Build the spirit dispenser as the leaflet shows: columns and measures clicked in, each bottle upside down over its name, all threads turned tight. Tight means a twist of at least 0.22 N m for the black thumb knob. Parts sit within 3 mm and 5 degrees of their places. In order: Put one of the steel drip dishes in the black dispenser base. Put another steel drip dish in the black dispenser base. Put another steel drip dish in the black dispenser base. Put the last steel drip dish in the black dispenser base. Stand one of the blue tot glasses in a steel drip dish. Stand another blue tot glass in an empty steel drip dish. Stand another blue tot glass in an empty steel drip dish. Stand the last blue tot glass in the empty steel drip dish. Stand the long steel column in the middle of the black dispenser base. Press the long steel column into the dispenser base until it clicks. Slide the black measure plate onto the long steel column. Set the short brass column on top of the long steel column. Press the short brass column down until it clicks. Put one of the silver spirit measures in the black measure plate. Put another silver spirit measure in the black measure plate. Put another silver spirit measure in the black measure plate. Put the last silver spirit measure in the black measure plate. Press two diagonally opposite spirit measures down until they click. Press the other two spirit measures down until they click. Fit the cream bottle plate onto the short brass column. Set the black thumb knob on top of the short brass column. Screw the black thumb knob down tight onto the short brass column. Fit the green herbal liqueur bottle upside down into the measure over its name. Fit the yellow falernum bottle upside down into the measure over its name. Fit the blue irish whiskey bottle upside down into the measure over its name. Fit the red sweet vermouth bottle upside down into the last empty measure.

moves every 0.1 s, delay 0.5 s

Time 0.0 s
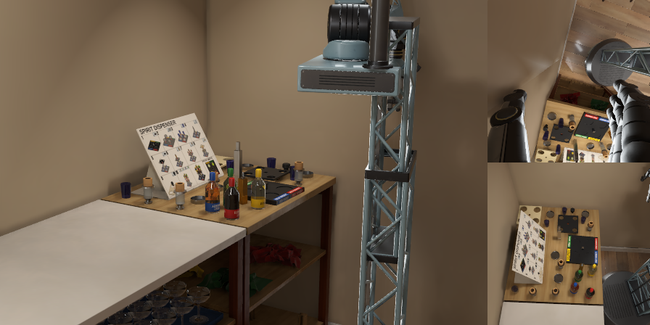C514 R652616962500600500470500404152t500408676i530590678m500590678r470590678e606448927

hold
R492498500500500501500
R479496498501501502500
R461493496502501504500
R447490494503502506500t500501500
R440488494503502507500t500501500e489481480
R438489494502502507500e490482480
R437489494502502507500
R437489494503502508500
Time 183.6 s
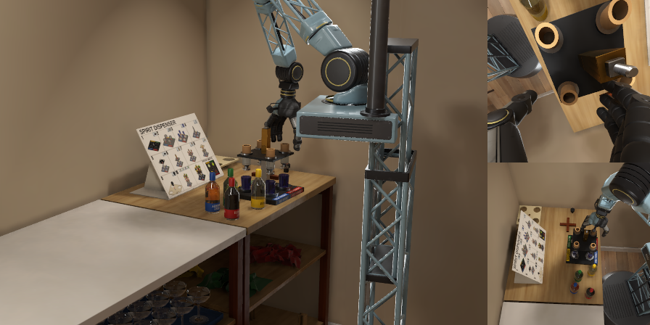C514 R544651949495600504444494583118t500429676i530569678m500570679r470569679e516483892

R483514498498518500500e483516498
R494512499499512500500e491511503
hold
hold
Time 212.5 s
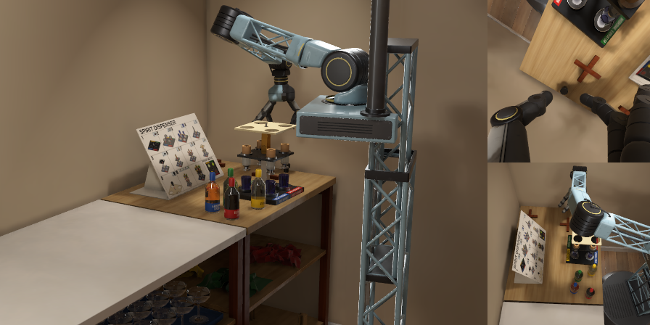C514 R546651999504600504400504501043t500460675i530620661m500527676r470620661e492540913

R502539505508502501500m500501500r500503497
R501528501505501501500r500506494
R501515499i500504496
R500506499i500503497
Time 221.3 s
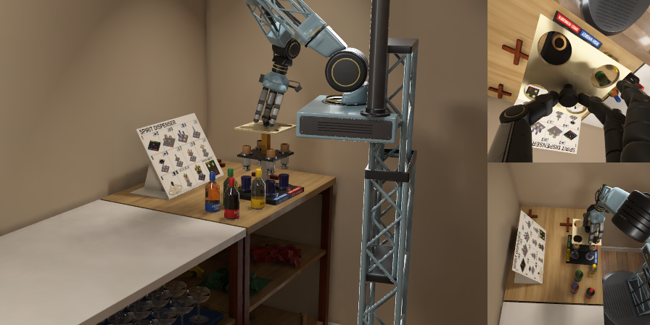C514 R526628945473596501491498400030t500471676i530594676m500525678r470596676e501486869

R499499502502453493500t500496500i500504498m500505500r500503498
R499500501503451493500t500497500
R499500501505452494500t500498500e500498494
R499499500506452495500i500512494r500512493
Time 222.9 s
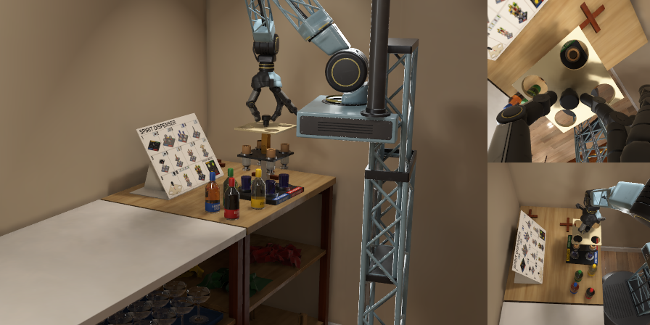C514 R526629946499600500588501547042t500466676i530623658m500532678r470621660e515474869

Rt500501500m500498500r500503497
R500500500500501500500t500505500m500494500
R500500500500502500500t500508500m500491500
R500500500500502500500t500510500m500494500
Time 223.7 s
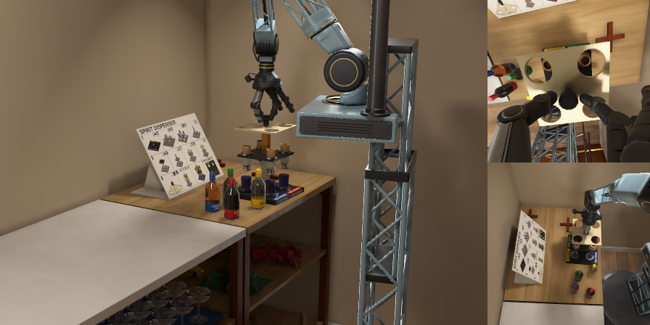C514 R526628946499600500567500574039t500467676i530625657m500530678r470624657e519472871

R500500500499548500500i500493506r500492506
R499500500499548500500t500510497i500492506m500483494r500492506
R500500500500547500500i500492506r500492506
R500500500500547499500i500492506r500492505
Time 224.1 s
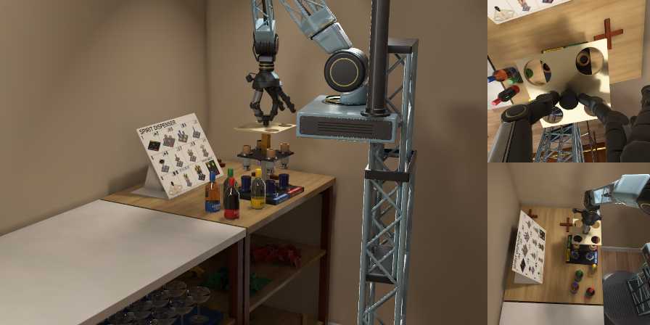C514 R526628946499600500577501564033t500471676i530625657m500527678r470624657e517473870

R499499500500547499500i500492505r500492505
R499499500500547500500i500492505r500492505
R499500500500547500500i500492505r500492505
R499500500500547500500i500492505r500492505e479522491
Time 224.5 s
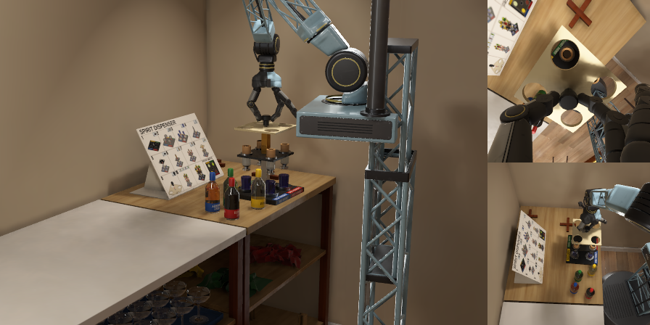C514 R526629946499600499600501501030t500472675i530617663m500526678r470616664e506480865

R499499500500547500500i500493504r500492504
R499499500500546500500
R499499500500545500500
R499499500500545500500i500498501r500497501
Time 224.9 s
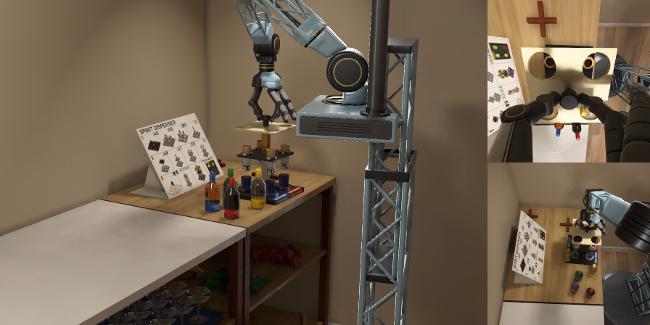C514 R526629946499600499573500431030t500473675i530606671m500526678r470605671e495490860

R499500500500545500500e485522494
R499499501499545500500
R498499501499545500500
R498500501500545500500
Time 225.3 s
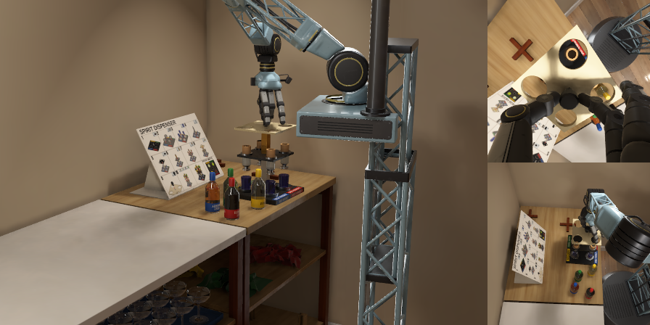C514 R526629946499600499521499402030t500473675i530599675m500526678r470597675e489497857

R499499501500545500500
R499499501500545500500e489519495
R499500501500544500500
R499499501500543500500
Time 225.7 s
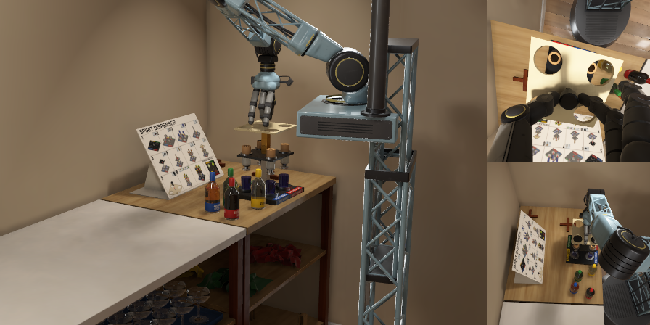C514 R526629945498600499450498413030t500473675i530598676m500526678r470594676e482507854

R499499501500543500500
R499500501500543500500
R499500501500543500500e492518497
R500499501500543500500
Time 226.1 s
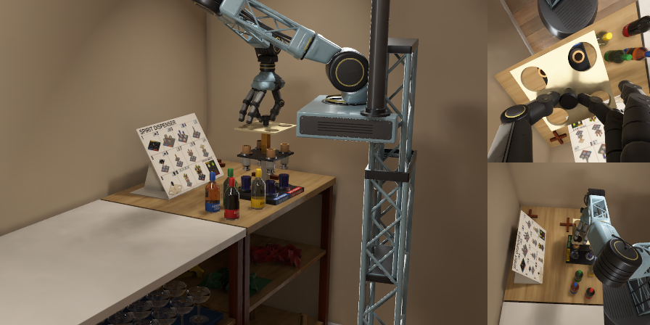C514 R526629945498600499408498462030t500472675i530598676m500526678r470594676e477515852

R500500501500543500500
R500500501500543500500
R500499501500543500500e494516498
R500500501500543500500
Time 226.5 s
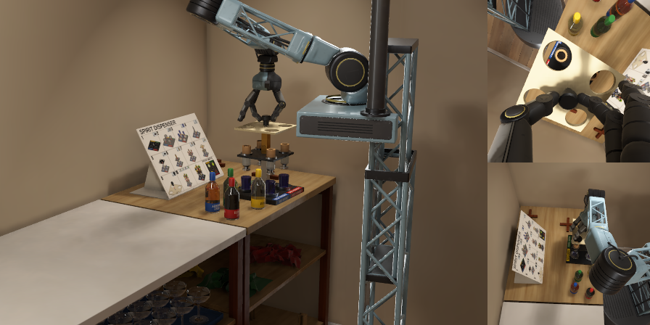C514 R526629945498600500403498523030t500472675i530598676m500525678r470594676e474522850

R500500500500543500500
R500499500500543500500
R500499500500543500500e496514499
R500500500500543500500
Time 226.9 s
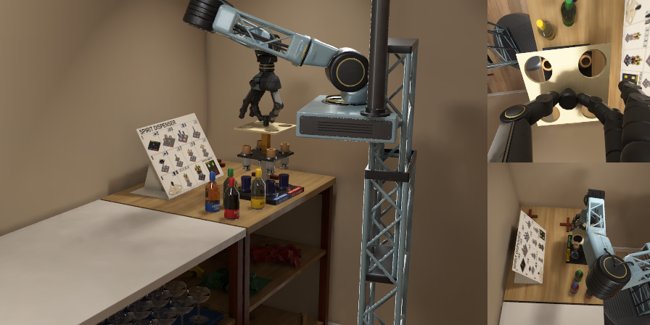C514 R526629945498600500429499570030t500471676i530598676m500525678r470594676e472527849

R500500500500538500500
R500499500500522501500
R500499500500508501500
hold
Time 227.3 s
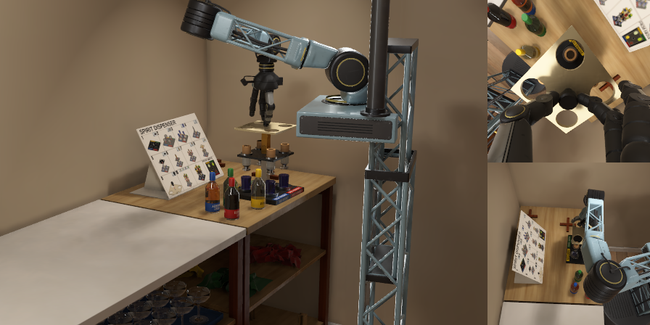C514 R526629946499600501484499599030t500472675i530598676m500525678r470594676e470533848

hold
hold
R500499500500498500500t500509497m500485495
Rt500504499m500493498
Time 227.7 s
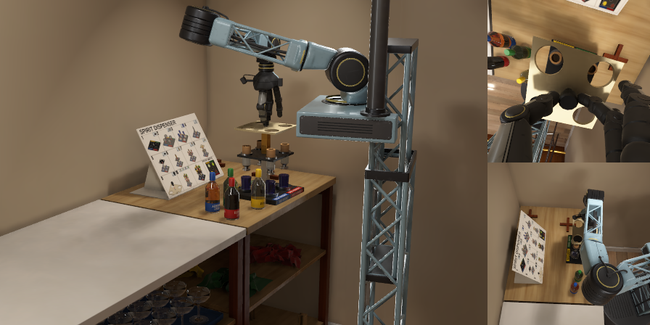C514 R526629946499600500534500594030t500472675i530598676m500525678r470594676e468537848

R500499500500498500500t500499500m500500501
R500499499500495500500m500501500
R500500499500480500500t500499500e501497500
R500500500500466500500t500499500m500500499
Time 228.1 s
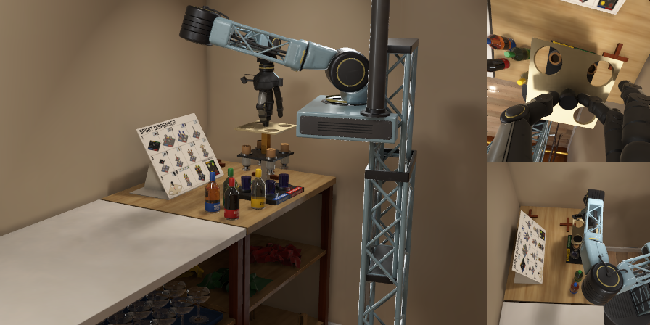C514 R526629946499600500533500594030t500472675i530598676m500525678r470594676e468537848

R500500500500458500500t500498500m500501499
R500500500499456500500t500496500m500504500e504487503
R501500500499456500500t500495500m500503500
R500500500500457500500t500497500i500506497m500503500r500507497
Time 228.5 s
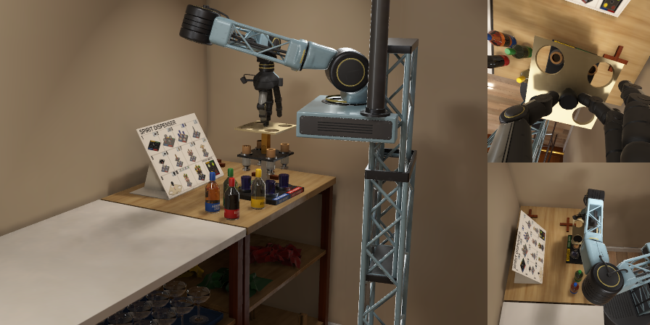C514 R526629946499600500521500598034t500470676i530598676m500528679r470594676e469536848

R501500500500457500500t500499500i500515491r500516491e505487501
R501500500500456500500i500516490r500517491
R500500500500456500500i500515490r500516490
R500499500500457500500i500514490r500514490e505487501
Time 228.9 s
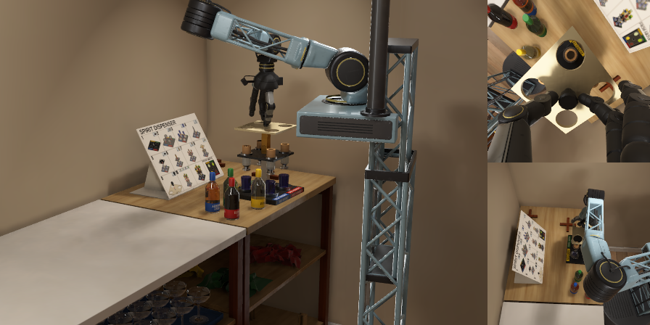C514 R526629946498600500468500595038t500468676i530598676m500529678r470594676e470532849

R501499500500457500500i500511491r500512490
R500500500501457500500r500509493
R500500501500457500500i500504496
R501500500500456500500i500505496e508484503
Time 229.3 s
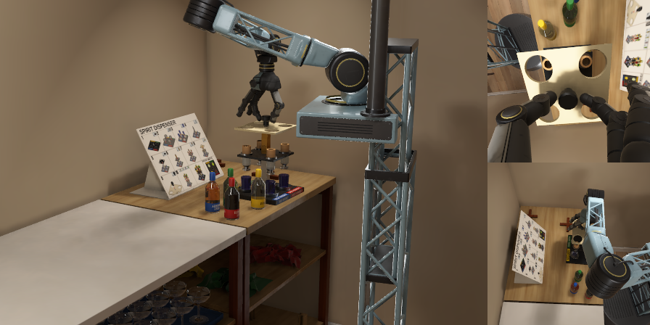C514 R526629946499600499413499550042t500466676i530613666m500531678r470611667e473524850

R500500500500456500500
R500500500500457500500
R500499500500457500500i500501499r500500499e509483503
R500500500500457501500
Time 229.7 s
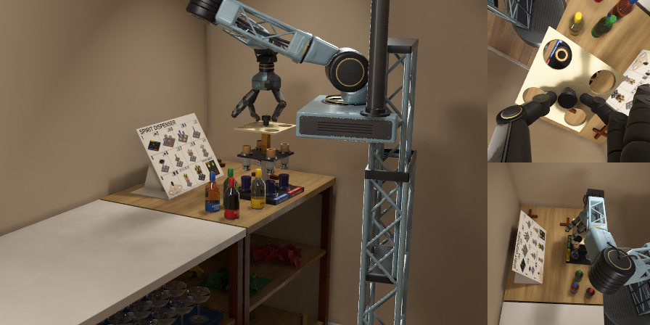C514 R526629946499600500400499498042t500466676i530621660m500531678r470623658e475519851

R500500500500456501500r500501499
R500500500500455500500e512481504
R500499500501455500500
R500500500501455500500
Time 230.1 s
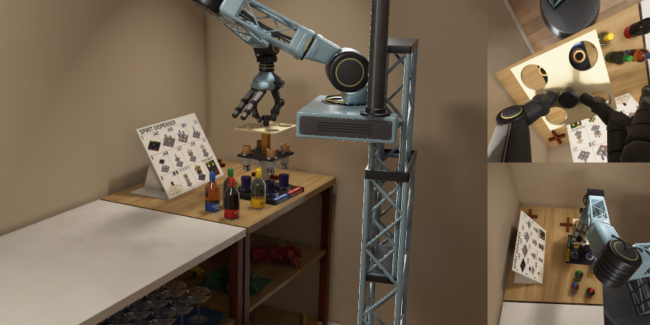C514 R526629946499600499426499433042t500466676i530625656m500531678r470624658e480510853

R500499500500455501500e514481507
R500500500500455500500
R500500500500455500500
R500500500500455500500
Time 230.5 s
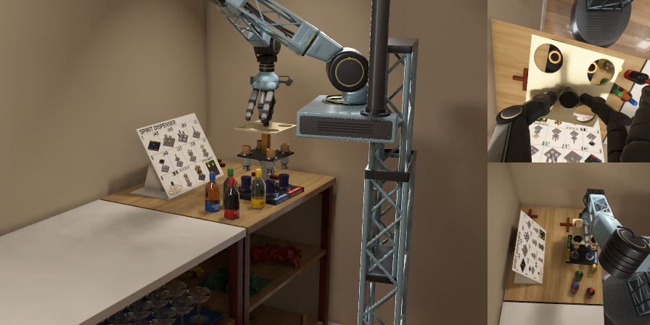C514 R526629946499600499474499403042t500466676i530625657m500531678r470625656e484504855

R500499500500455500500
R500500500500454500500
R500500500500453501500
R500500500500453501500e522481511
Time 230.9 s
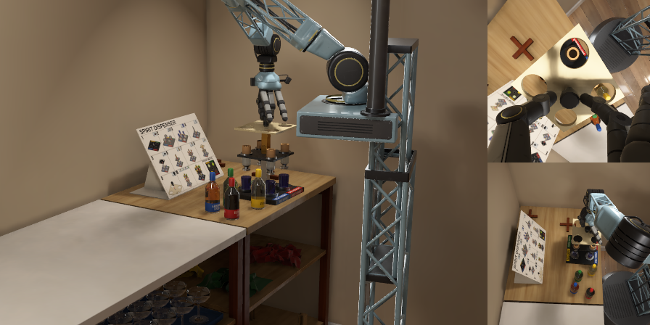C514 R526629946499600500539500408042t500466676i530625657m500531678r470625657e490496857

R501499500500453500500
R500500499500452500500
R500500500500451501500
R501500501500450501500
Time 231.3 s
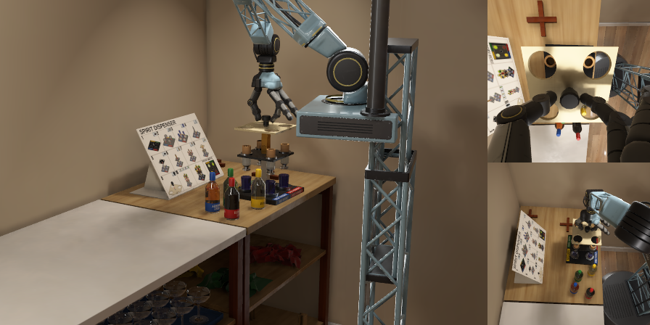C514 R526629946499600499591501460042t500466676i530625657m500531678r470625657e501485863

R500499500500450500500e523485511
R499499499501450500500
R500500499500451501500
R501500500500459501500
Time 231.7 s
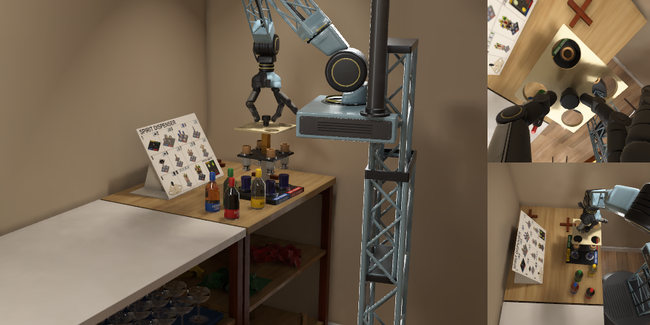C514 R526629946499600499596501528042t500466676i530625657m500531678r470625657e510477868

R501500501500471500500
R499500499500480500500e515494509
R499500499500483500500e526490515
R501500501500484501500e534488520
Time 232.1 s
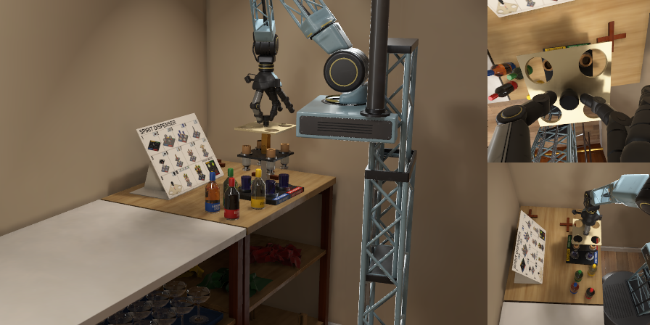C514 R525629945499600500560501580042t500466676i530625657m500531678r470625657e518472871

R501500501500484501500e534489520
R500500500500489500500
Re510498505
R499500499
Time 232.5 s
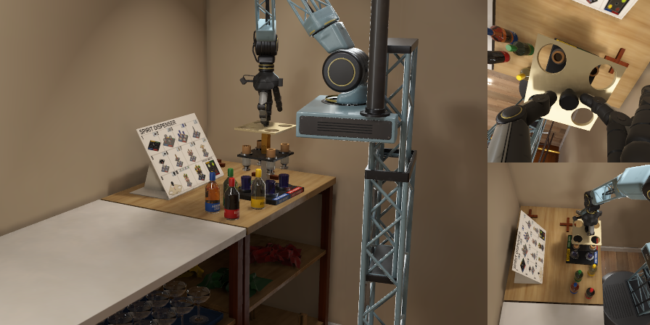C514 R525629945499600500522501597042t500466676i530625657m500531678r470625657e526469875

hold
Rt500501500m500499500
R500500500500501500500t500505500m500495500
R500500500500502500500t500508500m500492500
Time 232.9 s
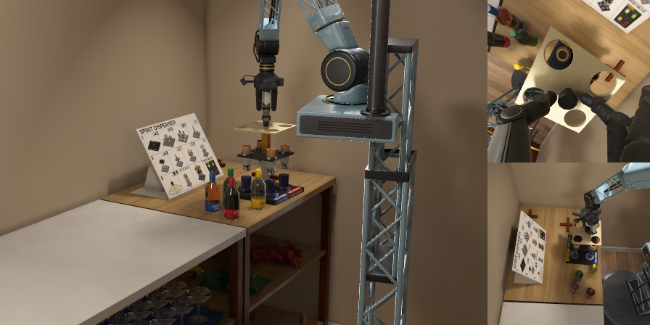C514 R526629946499600500503500600042t500466676i530625657m500531678r470625657e537465882

R501500500500502500500t500511500m500494500
R500500500500504500500t500505500m500495500
R500500500500519500500t500502499i500499501m500495498r500499501
R500500501499537500500t500505497i500495505m500488496r500493506
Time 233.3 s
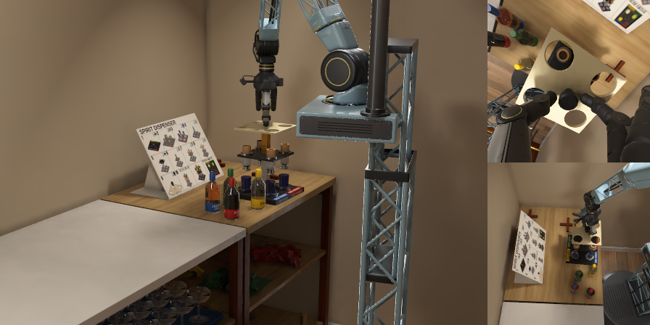C514 R526629946499600500504500600041t500466676i530625657m500531678r470625657e538464882

R500500501499547500500t500510496i500493506m500483494
R500500501500549500500i500492507m500484495r500493506
R500499500500549499500t500511497i500490508r500492506
R500499500500548499500i500493505r500492506
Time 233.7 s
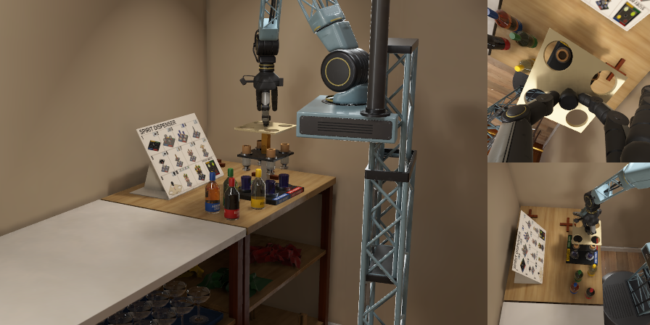C514 R526629946499600500516500599032t500471676i530625657m500526678r470625657e537465882

R499499501500548499500i500494504r500492506
R500499500500548500500i500496503m500484495r500492505
R500499501500549500500i500495503r500492505
R500499501500549500500r500493504
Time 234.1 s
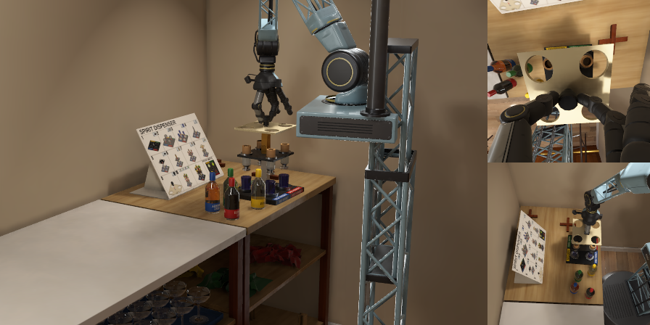C514 R526629946498600499576502565030t500471676i530615665m500525678r470617664e529468878

R500499501500548500500i500498501r500493504
R500499501500548500500i500497501r500494503
R500499501499548500500i500497502r500495502
R500499501499548500500i500496502r500496502
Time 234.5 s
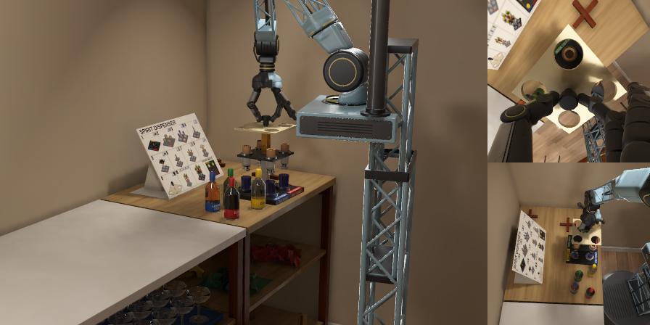C514 R526629946498600499600502500030t500472676i530609670m500525678r470607670e520472873

R500499501500549499500i500495502r500496502
R500499501500549499500t500509497i500498501r500496502
R500499500500548500500i500497501r500497501
R500499501500546500500i500496502
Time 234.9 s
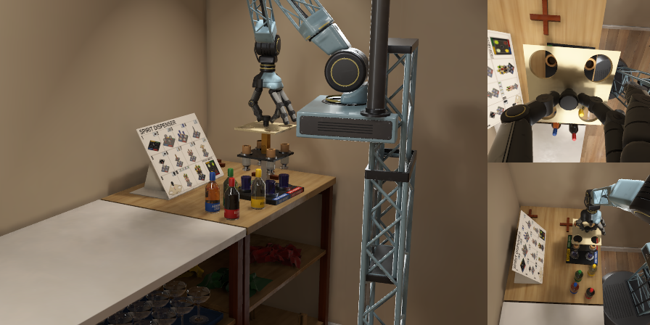C514 R526629946498600499576501436030t500472676i530604672m500526678r470599674e510477868

R500499501500546500500
R499499501500546500500
R500499501500546500500
R500499501500546499500
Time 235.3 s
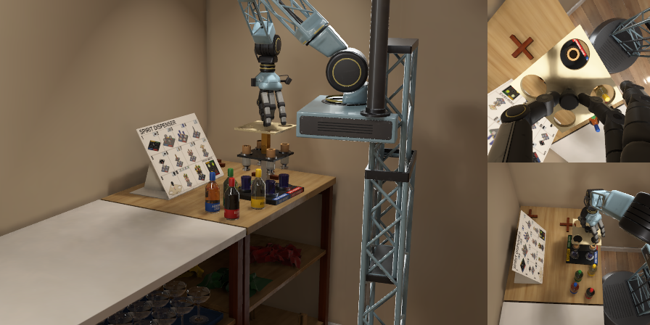C514 R526629946498600499525500403030t500472676i530600674m500526678r470595676e502483864

R500499501500546499500
R499499501500545500500
R500499501500544500500
R500499501500544500500
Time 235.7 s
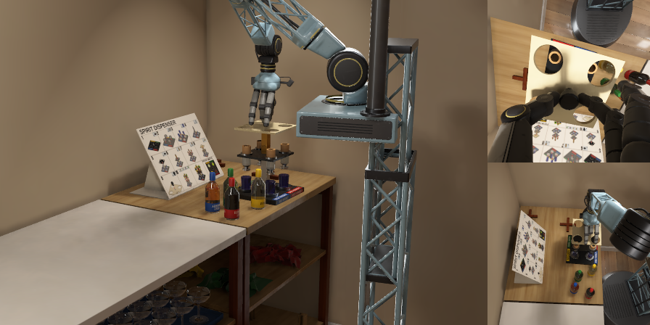C514 R526629946498600500459499409030t500472676i530596676m500526678r470594676e494491860

R500499501500544500500
R500499501499544500500
R500499501499544499500
R500499501499545499500e487522495
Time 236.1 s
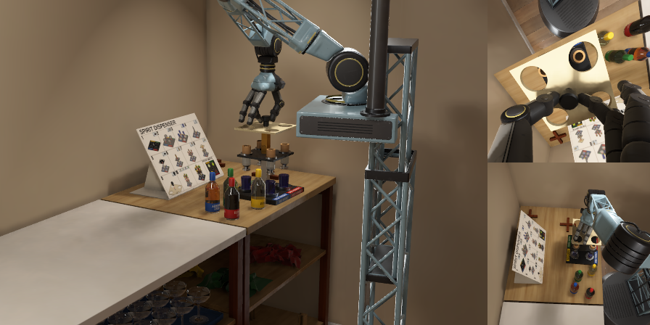C514 R526629945498600500408498460030t500472676i530596676m500526678r470594676e485502855

R500499501500545500500
R501499501500544500500
R501499500500544500500
R500499500499544500500
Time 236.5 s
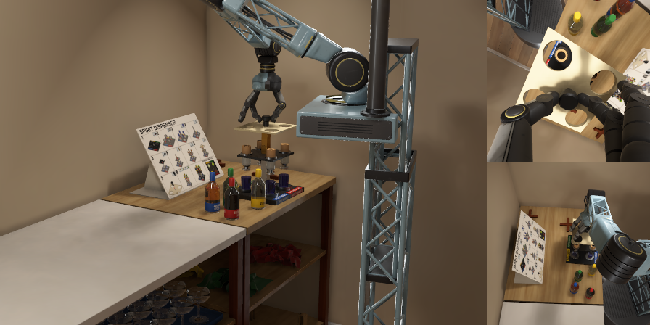C514 R526629945498600500401498515030t500472676i530596676m500525678r470594676e481508853

R500499500499543499500
R500499501499542500500e492518499
R500499500500542500500
R500499500500540500500
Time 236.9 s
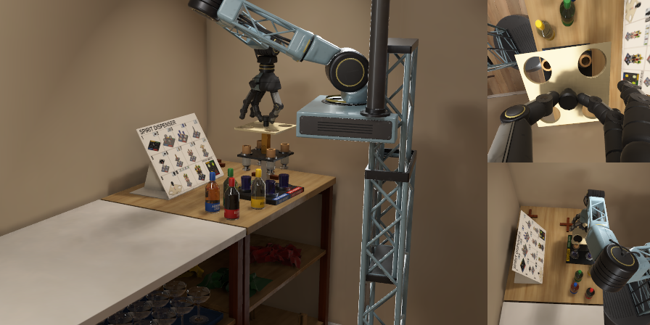C514 R526629945498600500436499577030t500471676i530596676m500525678r470594676e476518851

R500499500499529500500
R500499500499516500500
R500499500500510500500
R500499500500508500500
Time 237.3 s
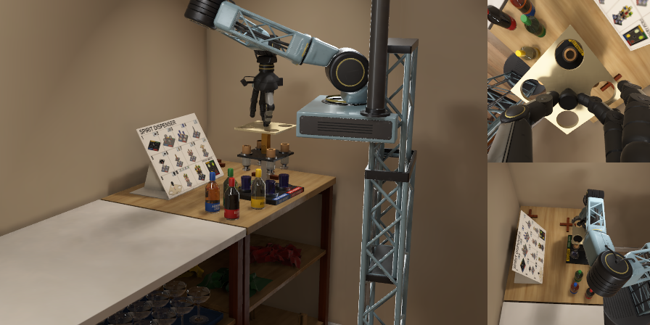C514 R526630946499600500486500599030t500471676i530596676m500525678r470594676e473523850

R500499500500508500500
R500499500500508500500
R500499499500509500500
R500499500499509500500
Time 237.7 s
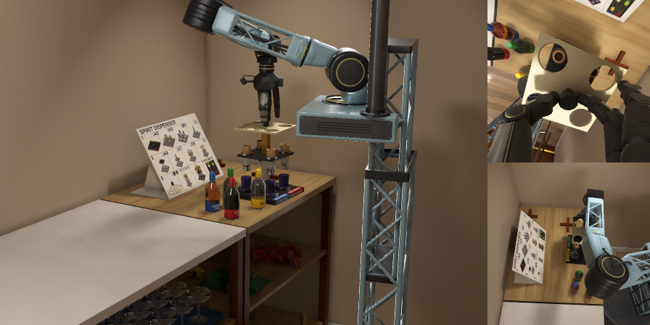C514 R526630946499600499524501597030t500471676i530596676m500525678r470594676e471528850

R500499500499509500500
R500499500500509500500e494519499
R500499499500508500500e487542496
R499499499500506500500e488541496
